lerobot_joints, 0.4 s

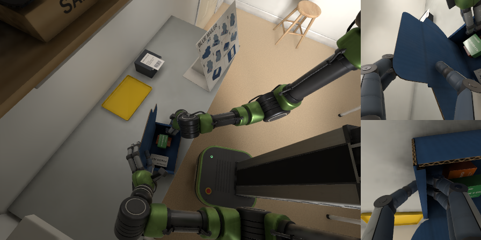R joints -25 3 91 -40 -94 -59, 521 -109 837, 35 6 -94, 1 100 7, 3, tips 0 -10 145, 12 10 146, -12 10 146. L joints 4 15 91 39 -108 -45, 599 62 1014, 36 -88 -32, -50 11 -86, 52, tips 0 35 146, 12 -33 146, -12 -34 147. Torso joints 696. Base. Camera 492 170 1617, -2 -39 -92, -98 -17 9
{"right_j1.pos": -24.8, "right_j2.pos": 2.9, "right_j3.pos": 91.0, "right_j4.pos": -40.4, "right_j5.pos": -93.7, "right_j6.pos": -59.3, "right_grip.pos": 2, "right_thumb_x.pos": 0.0, "right_thumb_y.pos": -9.8, "right_thumb_z.pos": 144.7, "right_index_x.pos": 11.5, "right_index_y.pos": 10.1, "right_index_z.pos": 145.7, "right_middle_x.pos": -11.5, "right_middle_y.pos": 10.5, "right_middle_z.pos": 146.4, "left_j1.pos": 3.6, "left_j2.pos": 15.3, "left_j3.pos": 90.9, "left_j4.pos": 39.0, "left_j5.pos": -107.7, "left_j6.pos": -45.0, "left_grip.pos": 41, "left_thumb_x.pos": 0.0, "left_thumb_y.pos": 35.0, "left_thumb_z.pos": 145.9, "left_index_x.pos": 11.5, "left_index_y.pos": -33.4, "left_index_z.pos": 146.1, "left_middle_x.pos": -11.5, "left_middle_y.pos": -33.9, "left_middle_z.pos": 146.6, "t1.pos": 696.3, "forward.pos": 0.0, "left.pos": 0.0, "turn_left.pos": 0.0}

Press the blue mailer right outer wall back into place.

{"right_j1.pos": -24.7, "right_j2.pos": 3.3, "right_j3.pos": 89.2, "right_j4.pos": -40.2, "right_j5.pos": -92.9, "right_j6.pos": -58.8, "right_grip.pos": 0, "right_thumb_x.pos": 0.0, "right_thumb_y.pos": 14.2, "right_thumb_z.pos": 131.7, "right_index_x.pos": 11.5, "right_index_y.pos": -7.6, "right_index_z.pos": 137.4, "right_middle_x.pos": -11.5, "right_middle_y.pos": -10.3, "right_middle_z.pos": 136.6, "left_j1.pos": 3.4, "left_j2.pos": 12.0, "left_j3.pos": 96.6, "left_j4.pos": 33.0, "left_j5.pos": -102.2, "left_j6.pos": -62.3, "left_grip.pos": 41, "left_thumb_x.pos": 0.0, "left_thumb_y.pos": 35.7, "left_thumb_z.pos": 146.0, "left_index_x.pos": 11.5, "left_index_y.pos": -34.4, "left_index_z.pos": 147.1, "left_middle_x.pos": -11.5, "left_middle_y.pos": -34.6, "left_middle_z.pos": 146.3, "t1.pos": 695.2, "forward.pos": 0.1, "left.pos": 0.2, "turn_left.pos": 0.0}
